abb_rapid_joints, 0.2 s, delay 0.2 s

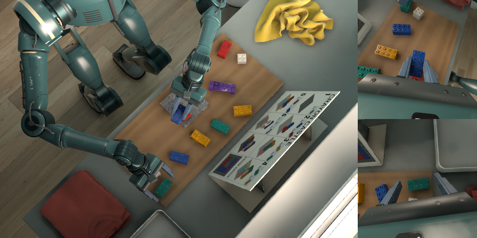R joints 67 42 -65 77 -121 59 20, 668 -253 61, 59 14 -79, 24 -97 0, 86. L joints 58 16 -53 89 -113 76 -17, 522 -45 83, 18 -59 -79, -96 -28 -1, 30. Torso joints 258. Base. Camera 951 -405 1711, -24 20 -95, 68 74 -2
T_ROB_R: MoveAbsJ [66.9,41.6,-64.7,77.2,-121.0,59.4,19.9], vmax, fine, tool0;
T_ROB_R: g_MoveTo 85.6;
T_ROB_L: MoveAbsJ [57.8,16.3,-53.0,89.1,-112.9,75.8,-17.2], vmax, fine, tool0;
T_ROB_L: g_MoveTo 30.3;
Set_torso [257.8];
Set_base [0.0,0.0,0.0];

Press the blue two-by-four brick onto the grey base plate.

T_ROB_L: MoveAbsJ [58.4,22.4,-49.8,84.1,-98.9,80.9,-40.3], vmax, fine, tool0;
T_ROB_L: g_MoveTo 20.2;
Set_base [-0.1,0.0,0.0];
